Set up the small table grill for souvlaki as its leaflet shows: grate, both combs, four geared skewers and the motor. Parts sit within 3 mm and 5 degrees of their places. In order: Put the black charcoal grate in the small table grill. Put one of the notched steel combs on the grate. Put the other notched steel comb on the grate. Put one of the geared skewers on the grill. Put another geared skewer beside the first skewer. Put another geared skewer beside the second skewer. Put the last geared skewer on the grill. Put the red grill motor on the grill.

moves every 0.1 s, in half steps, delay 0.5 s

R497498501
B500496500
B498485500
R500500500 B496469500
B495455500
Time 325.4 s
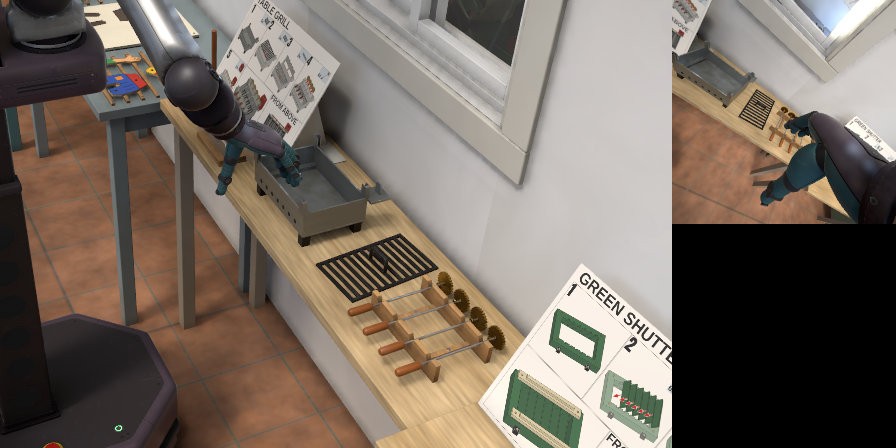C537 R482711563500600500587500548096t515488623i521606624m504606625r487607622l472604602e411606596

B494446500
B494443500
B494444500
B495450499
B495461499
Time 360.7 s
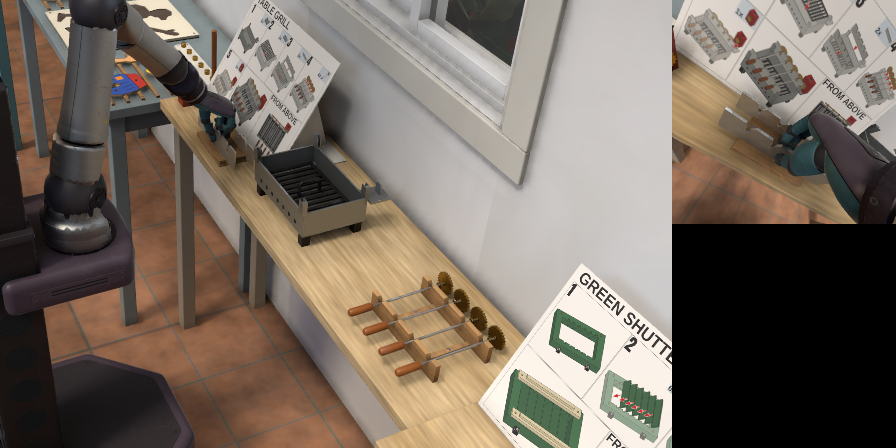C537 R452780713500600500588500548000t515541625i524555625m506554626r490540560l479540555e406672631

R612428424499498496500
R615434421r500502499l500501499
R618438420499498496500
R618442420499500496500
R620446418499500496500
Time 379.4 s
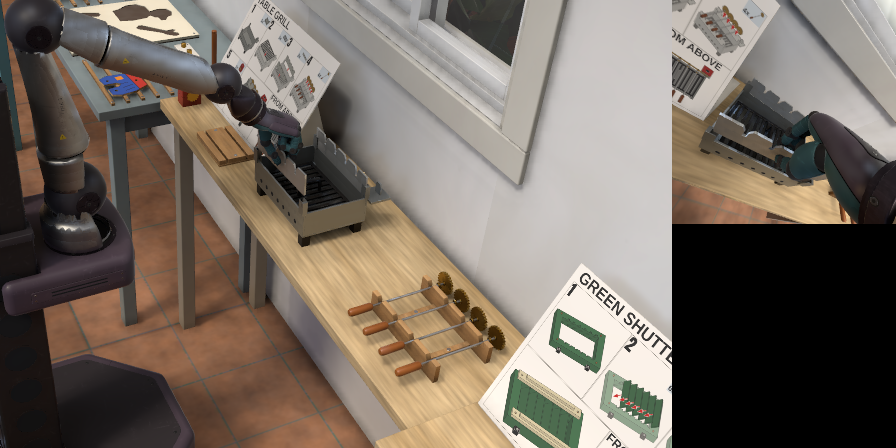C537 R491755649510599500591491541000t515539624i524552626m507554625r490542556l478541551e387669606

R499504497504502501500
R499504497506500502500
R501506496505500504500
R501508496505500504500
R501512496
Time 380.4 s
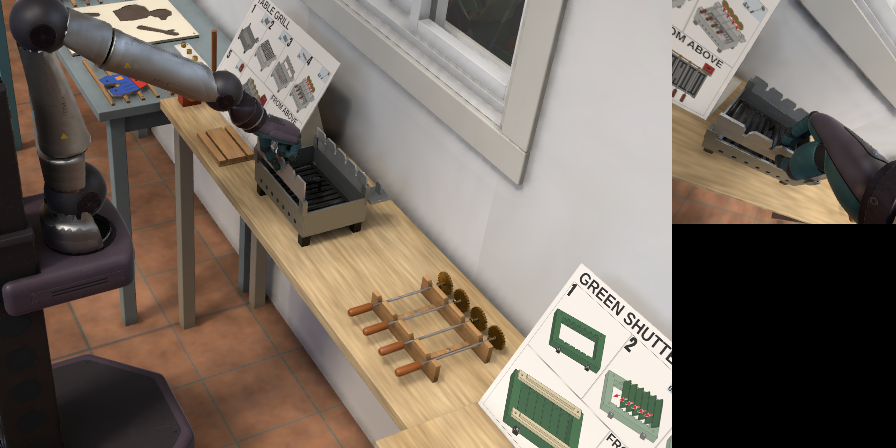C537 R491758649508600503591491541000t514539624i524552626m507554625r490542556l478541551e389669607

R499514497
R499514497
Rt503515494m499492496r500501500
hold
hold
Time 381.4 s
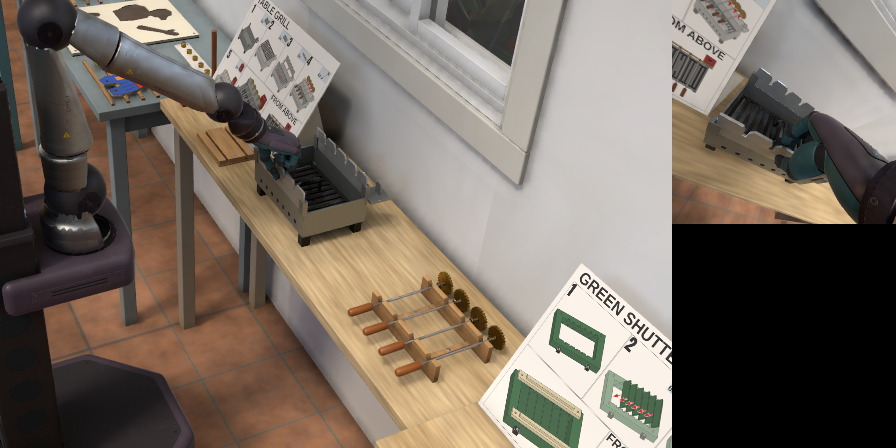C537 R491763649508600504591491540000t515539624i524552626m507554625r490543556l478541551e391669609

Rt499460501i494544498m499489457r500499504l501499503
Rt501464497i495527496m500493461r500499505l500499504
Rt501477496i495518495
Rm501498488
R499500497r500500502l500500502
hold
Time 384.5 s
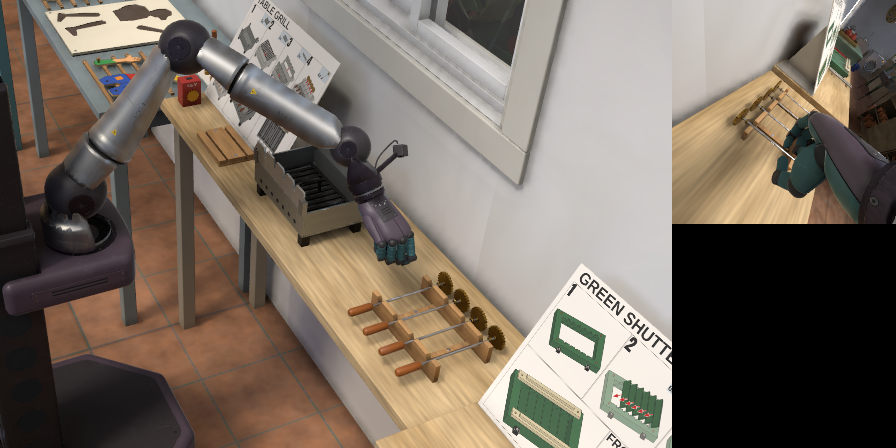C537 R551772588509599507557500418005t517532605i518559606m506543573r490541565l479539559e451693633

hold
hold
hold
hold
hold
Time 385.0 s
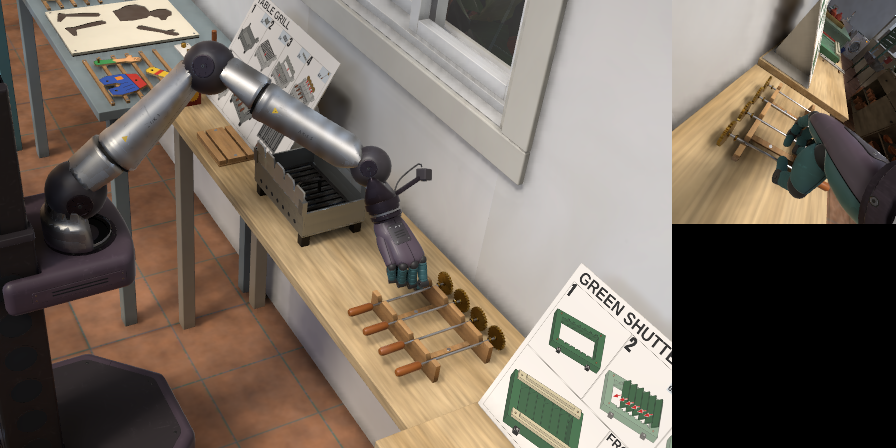C537 R555777583511599506548500412007t518531606i518563607m506543574r490540566l478539559e456697633

R497498501
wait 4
R496508499
R495520496
R493538496
R493550496t500505500i500496501
R493552496
R494544498i500495500
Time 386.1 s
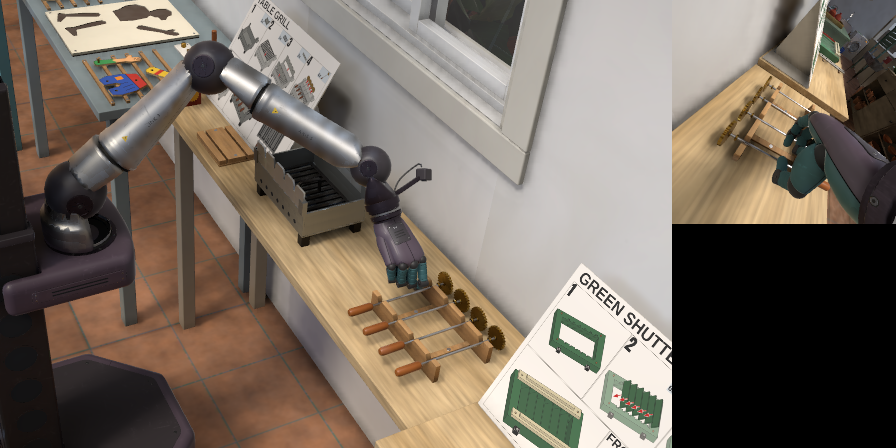C537 R555777583511599506548500412007t518531606i518563607m506543574r490540566l478539559e456697634

R496530499i500494500
Rt500501500i501495500
Rt500501500i501495500
Rt500498500i500499499
Rt500500499i500497498m500500498r500500498l501500499
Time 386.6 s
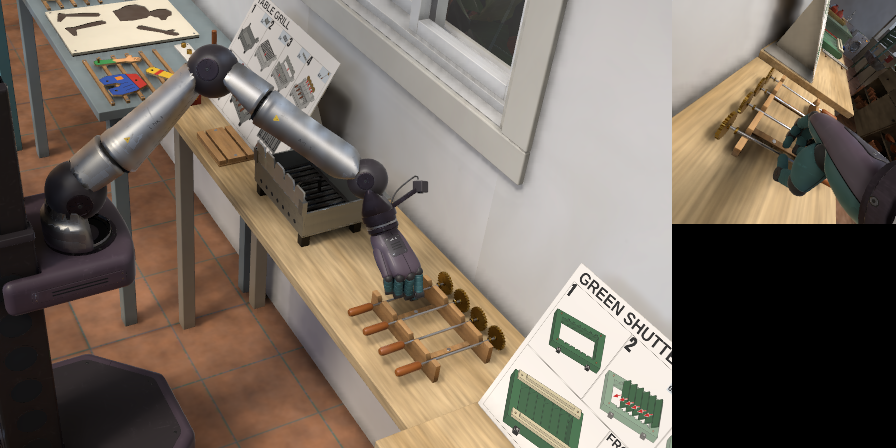C537 R554786582510599506548500412001t518535606i518559608m506543574r490540566l478539559e458700634

Rt500501498m500500497r500500497l501500497
Rt501503498i501496498m500500497
Rm500500497r500500497l500500497
Rt500502500m500500497r500500497
R497486501m500500497r500500497l500501498
R497472501i500497499m500500497r500501497l500501498
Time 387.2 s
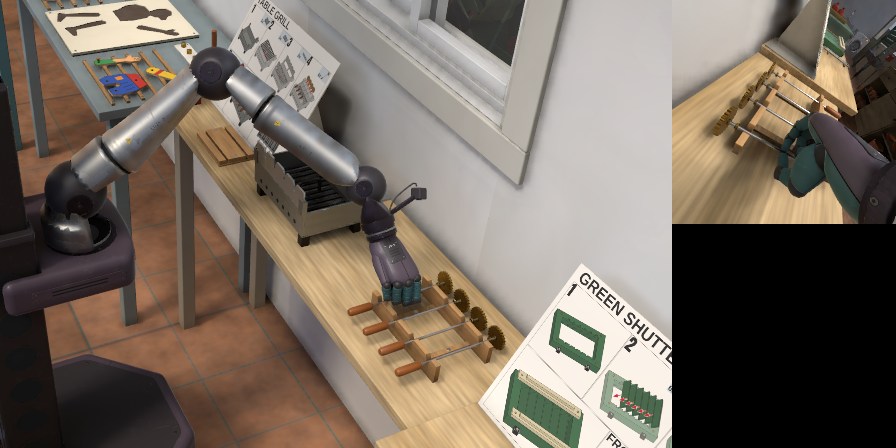C537 R554788582511599506548500412000t518536606i519554607m506543573r490540565l479539559e458701634

R497448501t500502499m500500497
R497424503i500496498m500500497l500501498
R484408518t500503499i501496498m500501498r499501499
R469402538i501496498
R450402564r499501499
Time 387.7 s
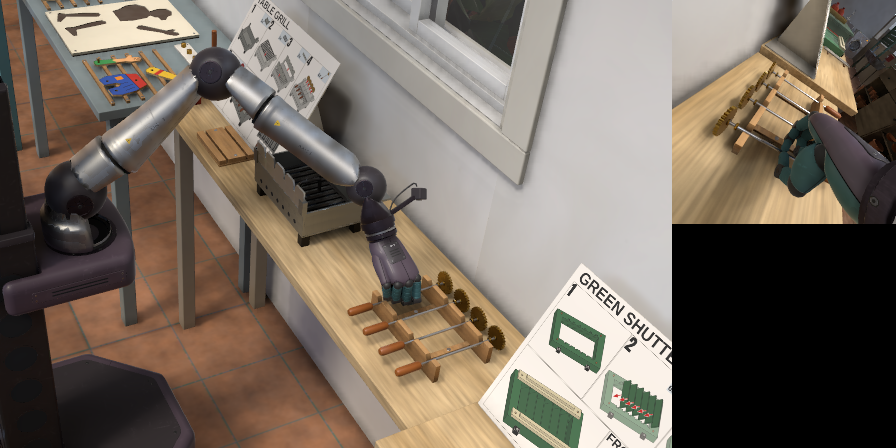C537 R554787582511599506548500412000t518538605i519553608m506544568r491540560l479540554e458700634

R436408585t501504498
R427418599
R421428605
R418436608
R415442611
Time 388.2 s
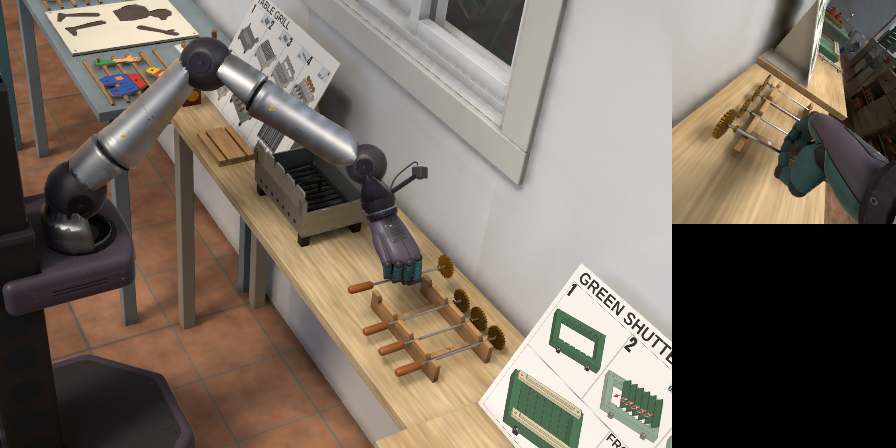C537 R552773586511599506548500412000t518537606i519552608m506544565r490542558l478541552e450693636

R414448613
R411454615
R411460617
R411466617
R414478613
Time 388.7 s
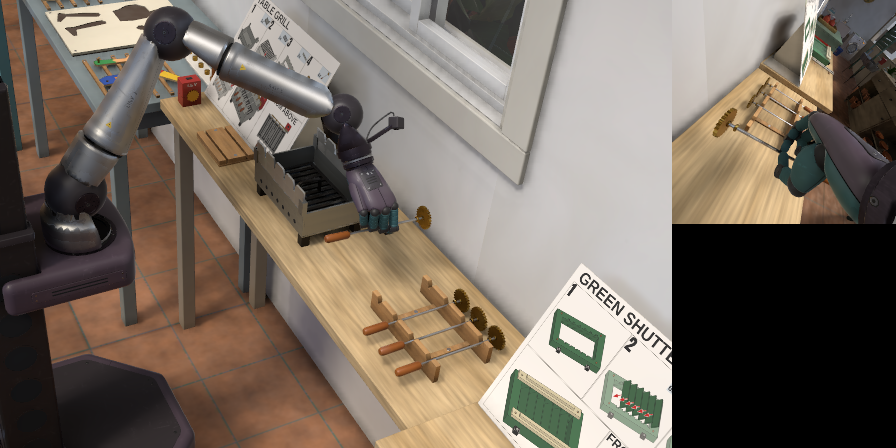C537 R538758605511599506548500412000t518537606i519552608m506545565r489542557l478541552e431683644

R420492607
R436514585
R455532557
R474540530
R488540513500498500500
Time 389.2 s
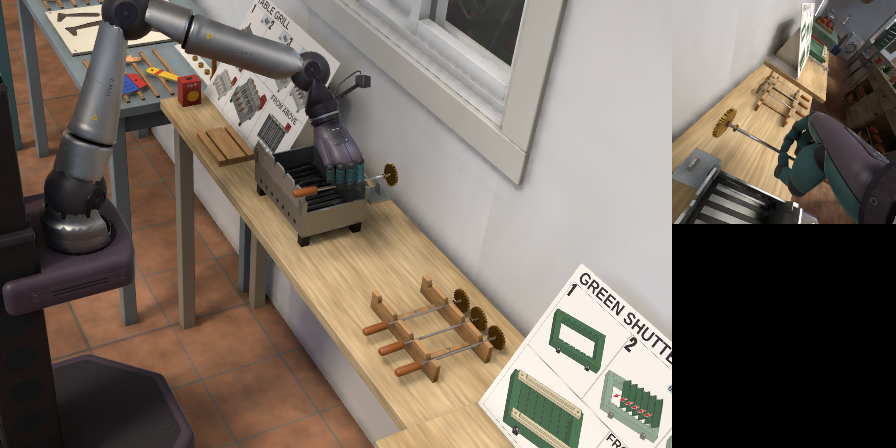C537 R522750627511599506548500412000t518537606i519552608m506545565r489542557l478541552e413678646

R494528505
hold
hold
hold
hold
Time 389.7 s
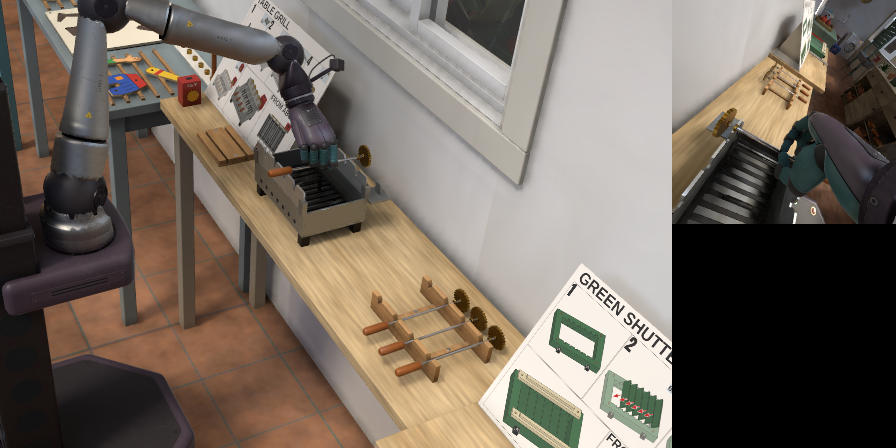C537 R512754641511599506548500412000t518537606i519552608m506545565r489542557l478541552e407677648

hold
hold
hold
hold
R499500496
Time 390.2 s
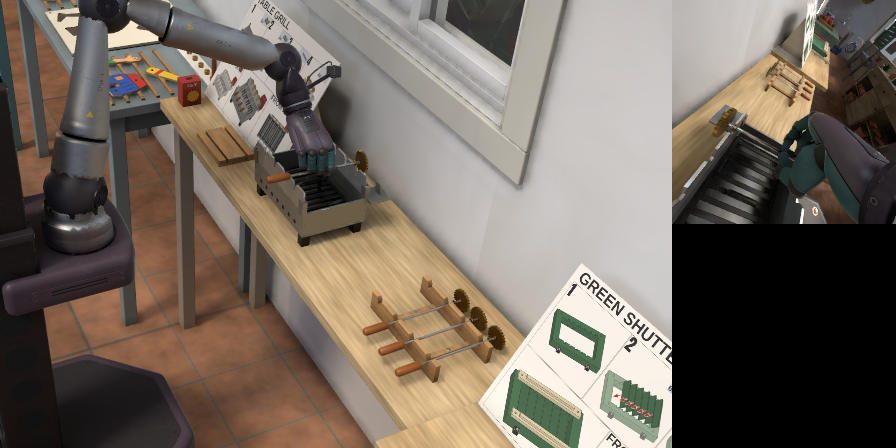C537 R512757641511599506548500413000t518537606i519552608m506545565r489542557l478541552e407678649

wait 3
R499502496503500499500
R500508494503498497500
R500516494504498495500
R500522494
R499526496
R499528497
R499526497
R501522498
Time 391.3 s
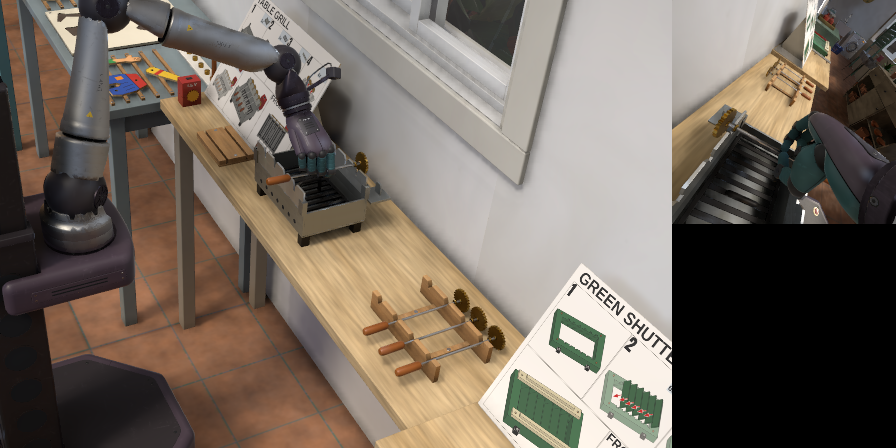C537 R512758640512599507549500413000t518537606i519552608m506545565r489542557l478541552e407678648

R499516497
hold
hold
hold
hold
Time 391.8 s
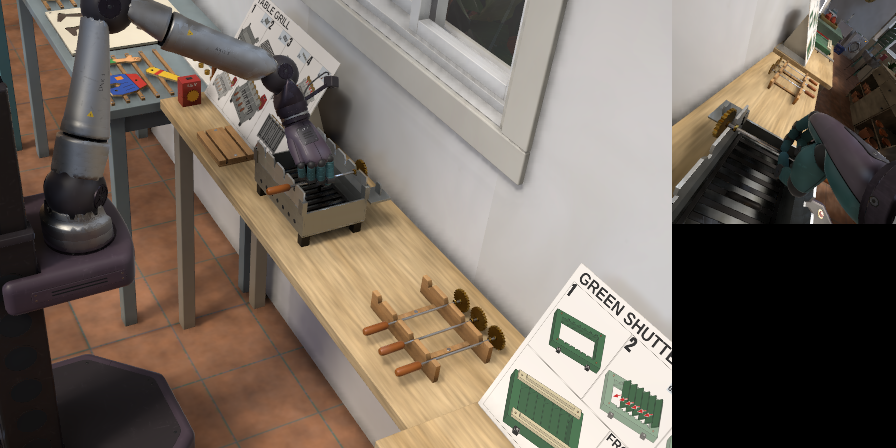C537 R512763640513599507549500413000t518537606i519552608m506545565r489542557l478541552e407679650

Rt500503498i500497498
R501496498t500501499i500499499
Rt500499500i500501500
Rt500497500i500503500
R499498497t500494501i500505500
Rt500495500i499509500m500499504r500499504l500499503
Rt500498500i499507500m500500506l500499504
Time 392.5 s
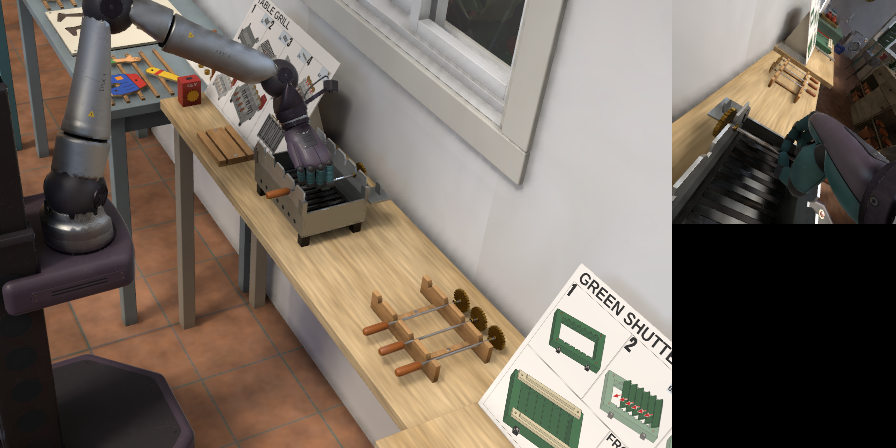C537 R512764640513599507549500413000t518537606i519552608m506545565r489542557l478541552e408679651

Rm500500506l500499502
R499496497m500500505r500500502l500500502
R499488497r500500502
R499474497t500499500i500501500m500500502
R501454496r500500502l501500502
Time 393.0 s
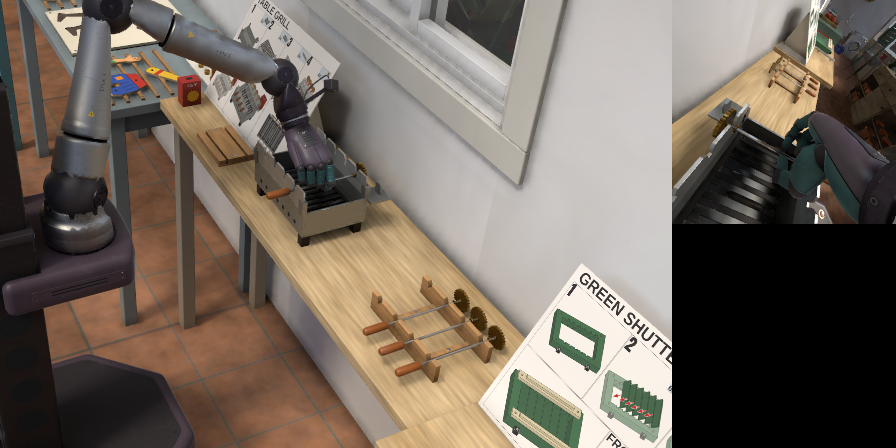C537 R512764640513599507549500413006t518532606i518561608m506544568r490541560l478540555e408679650

R505438491m500500501r500500502
R520440471r500500502
R536454444l500500501
R556480417r500499501l500499501
R570500396
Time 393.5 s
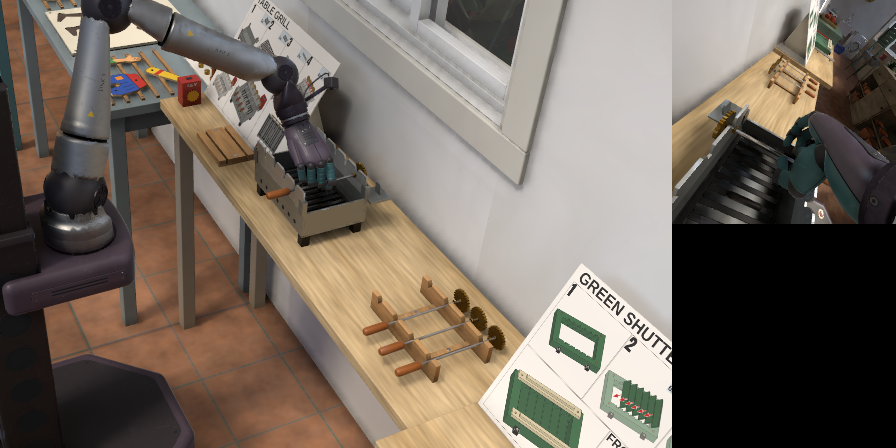C537 R512761640513599507549500413007t518532606i518563608m506544573r490541563l478540557e407678649

R578516384500500500500
R582528379
R583534377
R583540377500502500500
R580542378
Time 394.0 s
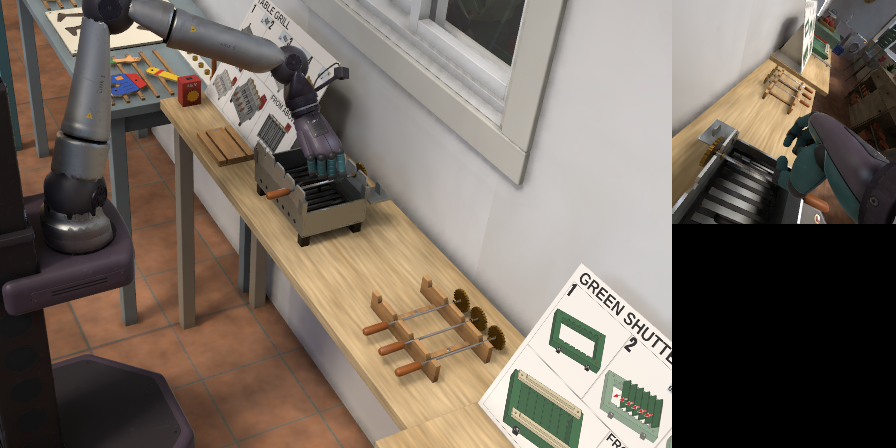C537 R519754630513599508549500413007t518531606i518563608m506544574r490540566l478539559e411677646

R580544378498502499500
R580546380
R582548381497500501500
R582548381
R579548382
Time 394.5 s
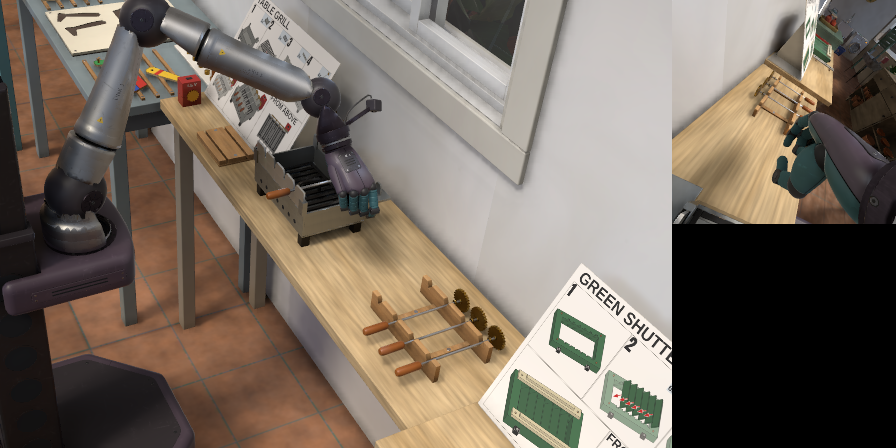C537 R535760608512599507549501413007t518531606i518563608m506544574r490540566l478539559e430683644

R575546389
R567544400
R552534420500502500500
R537524442
R521512467
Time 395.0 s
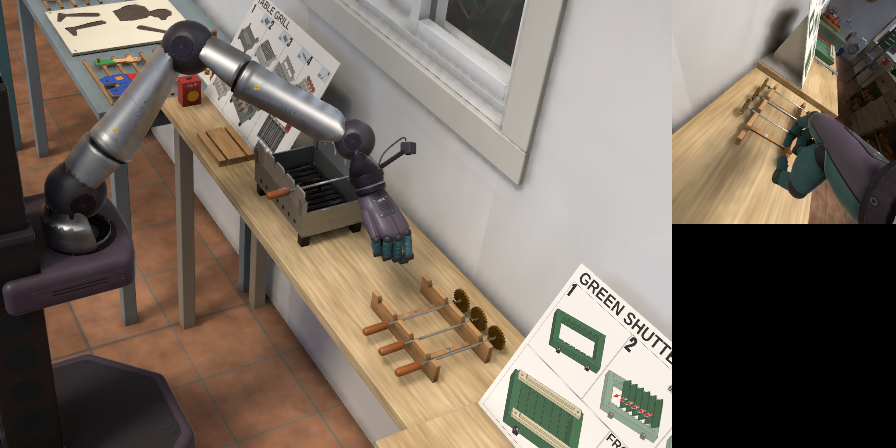C537 R550769585511599506549500413007t518531606i518563608m506544574r490540566l478539559e449692634

hold
hold
R499500497
hold
hold
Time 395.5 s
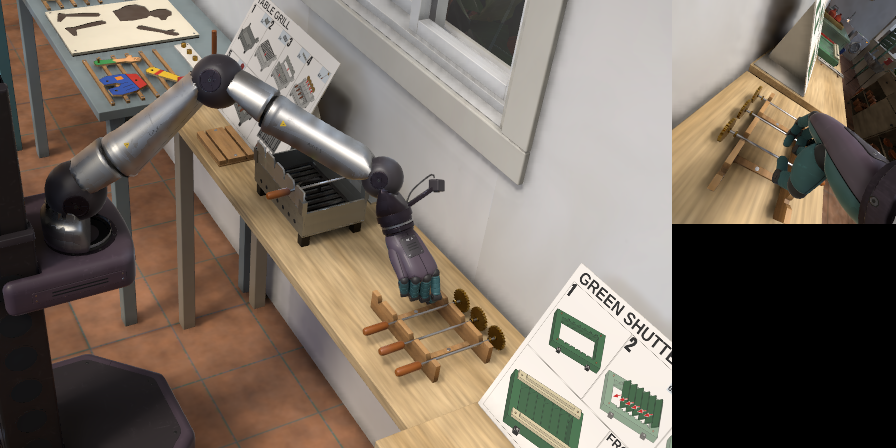C537 R561776571510599506548500412007t518531606i518563608m506544574r490540566l478539559e461701625

hold
hold
hold
R497498503
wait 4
R498508499
R498520499
